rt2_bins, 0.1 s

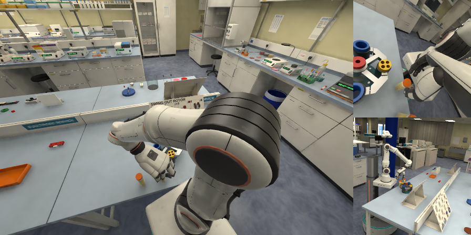R 278 52 146, 0 0 -100, -79 -62 0, 54, tips 21 29 176, 34 104 178, 9 104 178, -14 57 93, -30 56 85. Base. Camera 12 115 759, 63 -37 -68, -50 -86 0

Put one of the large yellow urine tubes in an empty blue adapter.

0 128 129 122 128 128 128 154 128 128 128 128 128 128 128 128 128 128 128 128 128 128 128 128 128 128
